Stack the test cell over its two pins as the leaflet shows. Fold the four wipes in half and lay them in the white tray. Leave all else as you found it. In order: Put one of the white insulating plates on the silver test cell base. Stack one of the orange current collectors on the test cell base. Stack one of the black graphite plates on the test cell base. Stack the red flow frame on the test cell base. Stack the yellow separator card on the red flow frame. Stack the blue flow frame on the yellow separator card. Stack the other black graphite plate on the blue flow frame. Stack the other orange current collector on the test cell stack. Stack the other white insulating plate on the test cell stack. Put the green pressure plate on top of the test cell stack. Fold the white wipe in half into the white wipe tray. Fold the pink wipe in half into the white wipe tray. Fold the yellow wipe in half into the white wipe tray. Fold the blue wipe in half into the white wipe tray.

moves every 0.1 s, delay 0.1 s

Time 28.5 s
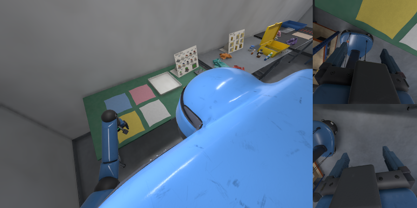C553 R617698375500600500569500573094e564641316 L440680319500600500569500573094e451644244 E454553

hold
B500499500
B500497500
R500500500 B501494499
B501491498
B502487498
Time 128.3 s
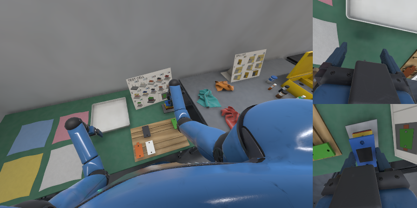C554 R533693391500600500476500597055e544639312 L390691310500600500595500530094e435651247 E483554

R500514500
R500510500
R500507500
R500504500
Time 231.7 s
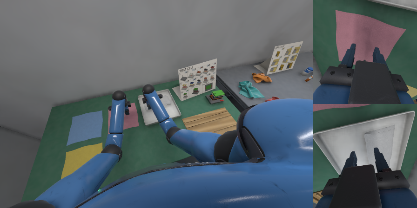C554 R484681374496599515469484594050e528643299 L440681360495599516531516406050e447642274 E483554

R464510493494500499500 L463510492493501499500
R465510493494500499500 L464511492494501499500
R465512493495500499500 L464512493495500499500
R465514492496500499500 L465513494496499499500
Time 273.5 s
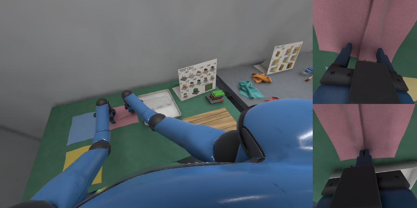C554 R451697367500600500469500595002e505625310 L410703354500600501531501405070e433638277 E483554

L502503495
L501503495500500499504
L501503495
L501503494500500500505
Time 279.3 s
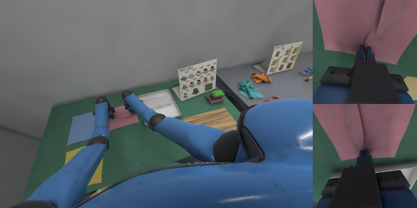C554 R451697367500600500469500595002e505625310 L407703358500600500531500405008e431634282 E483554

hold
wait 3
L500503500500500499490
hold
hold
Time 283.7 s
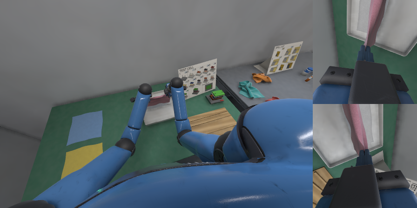C554 R524662390486591540472458586002e544647297 L480662376487591540528542414002e464636280 E483554

R511504504 L514504505
R505502502 L507502503
R502500501 L503501501
hold
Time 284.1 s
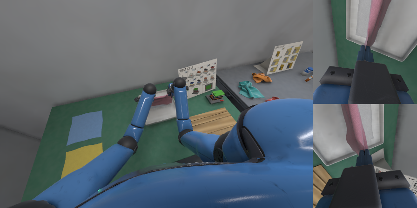C554 R528664392487591540472458586002e545647297 L484663378487591540528542414002e467634282 E483554

hold
hold
hold
hold
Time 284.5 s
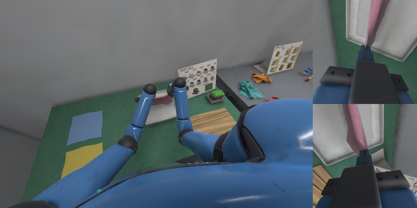C554 R528663392487591540472458586002e546647298 L485663378487591540528542414002e467634282 E483554

hold
hold
L500499500
hold
hold
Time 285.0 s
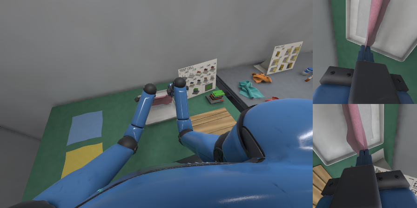C554 R528663392487591540472458586002e546647298 L485663378487591540528542414002e467634282 E483554

hold
R500500500 L500500500
R500501500 L500501500
R499504500 L500504500
R499508501 L500508501
R500512502 L499512502
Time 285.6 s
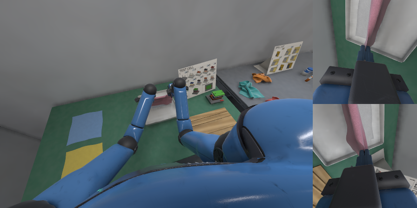C554 R528665392487591540472458586002e546647297 L485665378487591540528542414002e467634282 E483554

R500514502 L499515502
R500516501 L499516501
R500516500 L500515499
R501514497 L501515496
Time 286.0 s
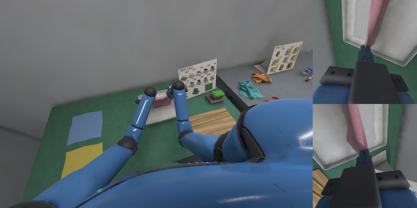C554 R528672393487591540472458586002e546647296 L484671379487591540528542414002e467634281 E483554

R502513493 L502514494
R502512491 L503512491
R503510490 L503510490
R504510489 L503510489
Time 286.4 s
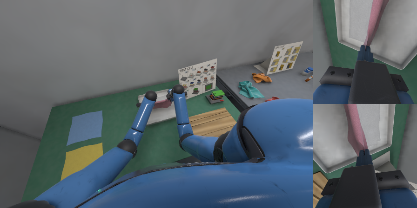C554 R529677390487591540472458586002e546649292 L486677376487591540528542414002e466637278 E483554

R503509488 L503509488
R503509487 L504509487
R504509488 L504509488
R504510489 L504510489
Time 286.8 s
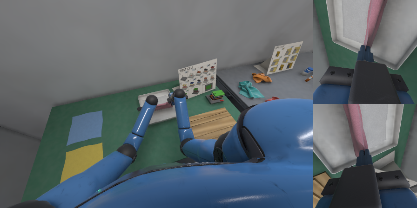C554 R530682385487591540472458586002e548651286 L487681370487591540528542414002e466640274 E483554

R503510489 L503510489
R503510489 L503511489
R503511489 L503511489
R503511490 L503511490
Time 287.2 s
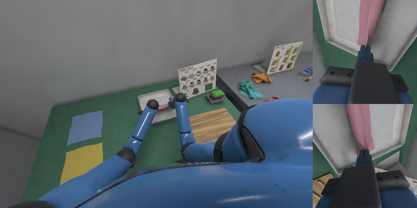C554 R532686380487591540472458586002e548652280 L489686366487591540528542414002e466642270 E483554

R503512490 L503512490
R503512491 L503511490
R503512490 L503511491
R503510491 L503511492
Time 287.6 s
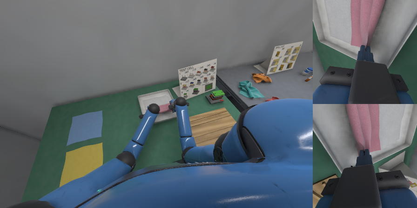C554 R533692376487591540472458586002e549653275 L490691361487591540528542414002e465644266 E483554

R502509492 L502510492
R502509493 L502509493
R502509494 L502508493
R502508493 L502508493
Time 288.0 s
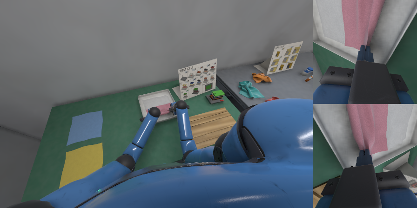C554 R534696372487591540472458586002e550654270 L491696358487591540528542414002e465646263 E483554

R502507493 L502507494
R502504493 L502505493
R502503493 L502503492
R502501494 L502501493
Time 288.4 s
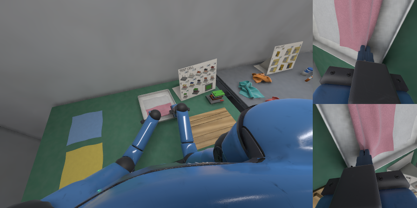C554 R535699369487591540472458586002e550654267 L492699355487591540528542414002e464647260 E483554

R502500495 L502500495
R501500497
L500500499
hold
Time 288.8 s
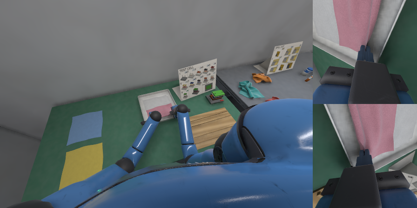C554 R536699368487591540472458586002e550654265 L493699353487591540528542414002e464647259 E483554

hold
R500500500500500500514 L500500500500500500514
hold
L500499500
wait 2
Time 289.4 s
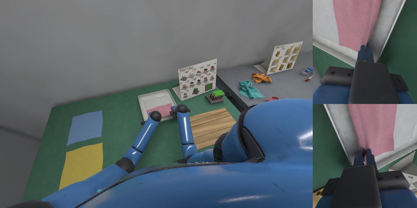C554 R536699368487591540472458586016e550654265 L493699353487591540528542414009e464647259 E483554

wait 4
R500499499
hold
R500497498 L500497499
R501495498 L501495497
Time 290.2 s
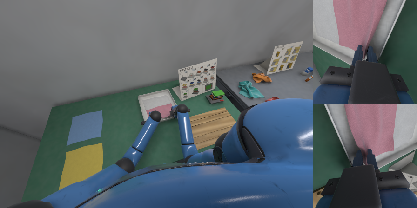C554 R536699367487591540472458586016e550654265 L493699353487591540528542414016e464647259 E483554

R501493496 L502493496
R501491495 L501492495
R502490495 L501490494
R502489495500500500503 L502489494500500500503
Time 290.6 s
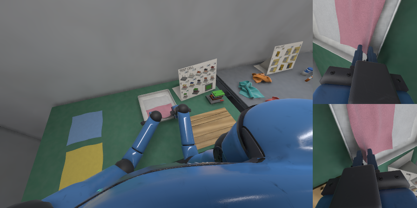C554 R537695366487591540472458586016e550654263 L493695351487591540528542414016e464648258 E483554

R502487494499500500500 L502487494499500499500
R502486493498500499508 L502485494498500499508
R501485492498500499500 L501485492497500499500
R499484490497500499512 L500485490497500499509
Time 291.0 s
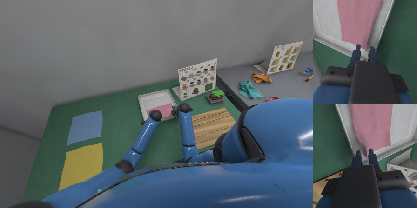C554 R537690363488591539471459587024e550654263 L494689349488592538529540413024e464648257 E483554

R497485486495500499500 L497485487496500499500
R495487484494500498506 L495486484495500499506
R494489486495500498500 L494489485495500499500
R495492489496500499500 L495493489496500499500
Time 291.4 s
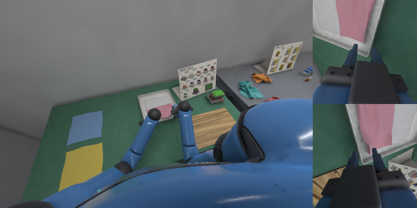C554 R536683357490594532471466589040e550654263 L493683343490594533529534411039e463649256 E483554

R497496494 L497496494497500499500
R499499498499500500500 L499498498
hold
R500499500
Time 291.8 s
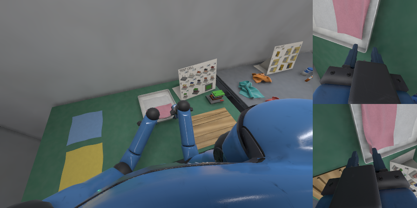C554 R535682355490595530470469590040e550654263 L492682340491595530529531410039e462649255 E483554

hold
hold
R499500499 L499500499
R498500497499500500503 L498500497499500500503
R493501492498500499500 L493501491498500500500
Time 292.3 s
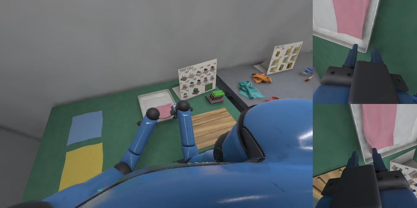C554 R535682354490595530470469590040e550654263 L492682340491595529529531410039e462649255 E483554

R487502485497500499505 L487502485497500499506
R480503476495500499500 L480503476496500498500
R475504469494500498509 L474503470494500498503
R471504466494500498500 L470504467493500498500
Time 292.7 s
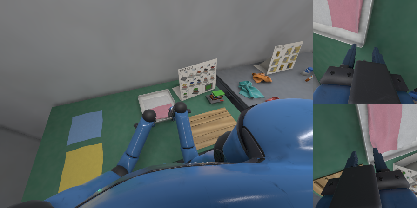C554 R529683348492596525470474592045e551654260 L486682333492596525530526408045e458651250 E483554

R470504466493500498500 L469505467493500498500
R467505468493500498500 L467505468494500499500
R464505470494500499500 L464505470494500499500
R461505472494500499500 L461505471494499499500
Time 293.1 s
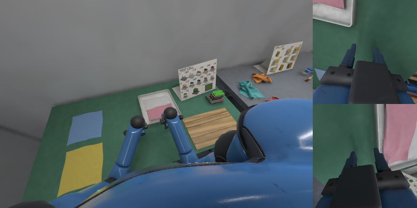C554 R516685333496599516470483594049e553654257 L473684319495599516530517406048e452654239 E483554

R459505473494500499500 L460505473495499499500
R458505473495499499500 L459506474495500499500
R458505474495499499500 L458506474495500499500
R459505476495500500500 L459505475496500499500
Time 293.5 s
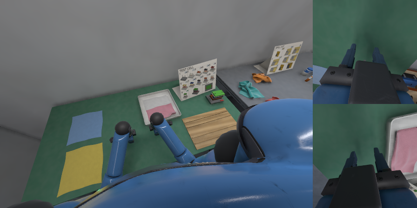C554 R499687321498600509469491595049e552654260 L456687307498600508531508405048e448654227 E483554

R459504478496500500500 L459504477497500500500
R458503480497500500500 L458504480497500500500
R457503482 L458503482
R457503483498500500500 L458503483
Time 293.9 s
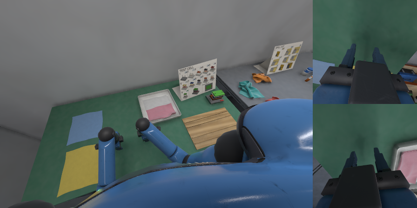C554 R481689311500600504469496595049e544654266 L437689296500600503531503405048e449654219 E483554

R458502483 L458503484498500501500
R459502484498500501500 L459503484
R462502485 L462503485
R469502488499500500500 L469502488499500501500
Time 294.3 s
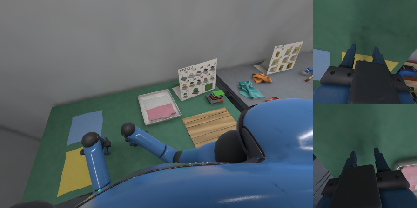C554 R463690303500600502469499595049e533652270 L420690289501600501531501405048e453654219 E483554

R478501491499500500500 L477501492
R488500495 L486500496
R495500498 L494500499
hold
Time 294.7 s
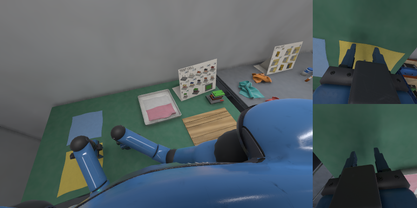C554 R453691299501600501469500595049e526650271 L409691284500600501531501405048e453654221 E483554

L500500500
hold
hold
B500502500
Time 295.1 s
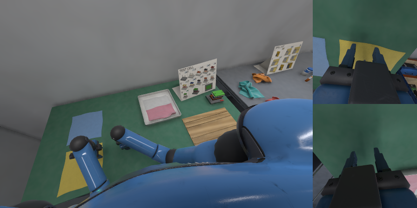C554 R453691299500600500469500595049e525650271 L409691284500600500531500405048e453654221 E483554

B499508500
B498517500
B496526500
L497501498500500499500 B495534500
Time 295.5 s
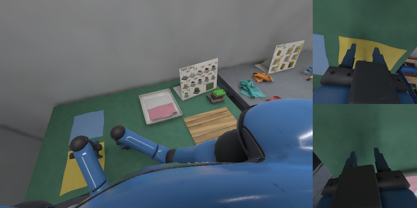C554 R452691298500600500469500595049e525650271 L408690284499600500531500405048e453654221 E483554

B494540500
B494544499
B494546499
B494547500
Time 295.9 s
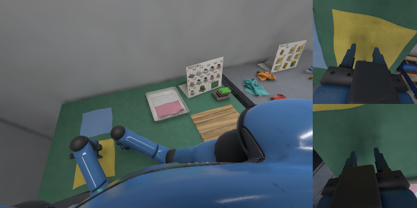C554 R453691299500600500469500595049e528650272 L409691284500600500531500405048e455654222 E483554

B493547500
B493545499
B494541499
B495536500
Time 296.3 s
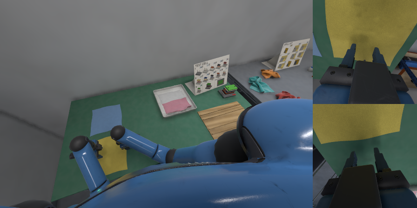C554 R453691299500600500469500595049e528650272 L409691284500600500531500405048e455654222 E483554

B496529500
B498520500
B499512500
hold
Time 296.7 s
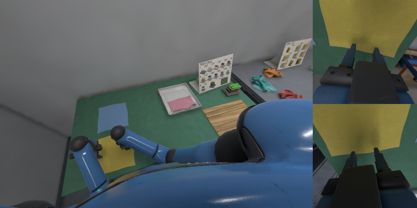C554 R453691299500600501469500595049e527650272 L409691284501600500531500405048e454654222 E483554

hold
hold
hold
R499500500
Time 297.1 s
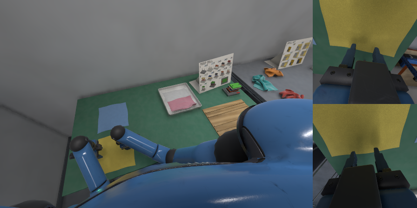C554 R452691298500600500469500595049e525650271 L409691284500600500531500405048e452654221 E483554

hold
hold
hold
hold
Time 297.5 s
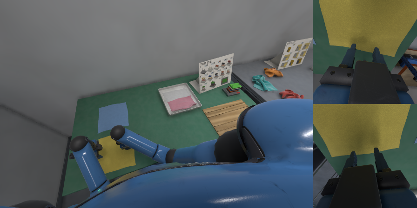C554 R453691299500600500469500595049e526650271 L409691284500600500531500405048e453654221 E483554

R500501500 L500501500
R500502500500500500503 L500502500500500500503
R500507499 L500507500
R500512498 L499512500500500500504
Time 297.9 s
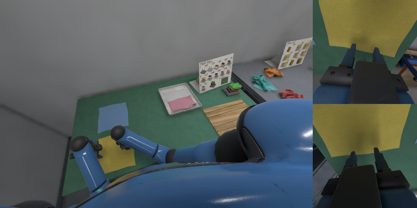C554 R453692299500600500469500595049e525650271 L409692284500600500531500405048e453654221 E483554

R500515498 L499515501
R500516498 L499515501
R500515498 L499514500
R500513499 L499513500
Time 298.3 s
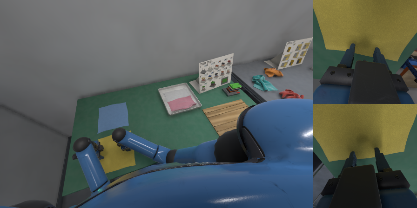C554 R452699298500600500469500595052e526651270 L408698284500600500531500405052e453654220 E483554

R500509499 L500510500
R500506500 L500506500
R500504500 L500504500
R500503500 L500504500
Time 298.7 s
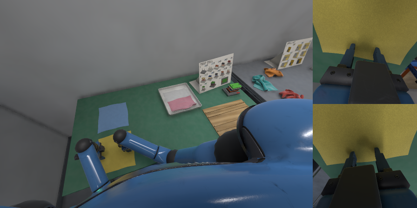C554 R453702298500600500469500595052e527651270 L408702285500600500531500405052e454654220 E483554

R500503500 L500504500
R500503500 L500503500
R500503500 L500503500
R500504500
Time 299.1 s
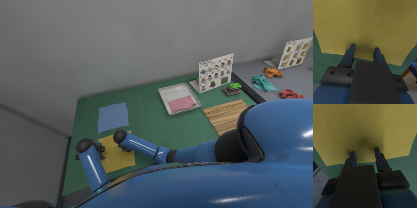C554 R452703298500600500469500595052e527651270 L408703285500600500531500405052e453654220 E483554

hold
L500503500500500500500
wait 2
R500504501500500501497 L500503501500500500497
R499504501500500501492 L500503501500500500492
R499504502500500500500 L500503502
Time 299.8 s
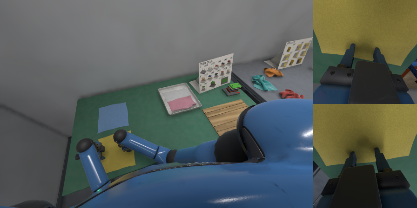C554 R452703298500600500469500595052e527651271 L408703285499600500531500405052e453654220 E483554

hold
R499503503 L499503503500500499490
R499503503500500500495 L499503503500500500494
L499503503
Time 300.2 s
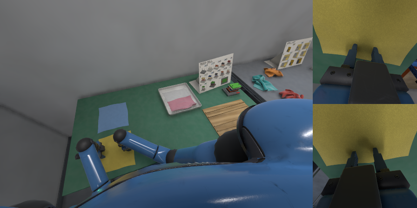C554 R452703299500600500469500595040e526651271 L408703286500600500531500405039e453654221 E483554

R499503503500500501497 L499503503500500500497
hold
R499503503500500500497 L499503503500500499497
R499504504 L499503504
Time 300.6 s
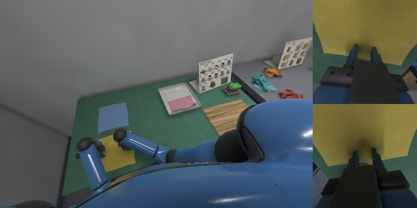C554 R452703299500600500469500595035e526651271 L408703286500600500531500405034e453654221 E483554

R499503504500500500496 L499503503500500500497
R499503504 L499503504
R499504503500499500497 L499503503500500500497
R499503504 L498503504
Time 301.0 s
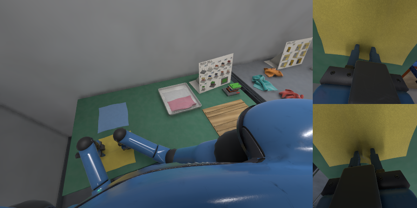C554 R451703300500600500469500595028e525650272 L407703287500600500531500405028e452654222 E483554

R499503504500500500497 L499503503500500500497
L499503504
R499503504500500501497 L499503503500500500497
L498503504
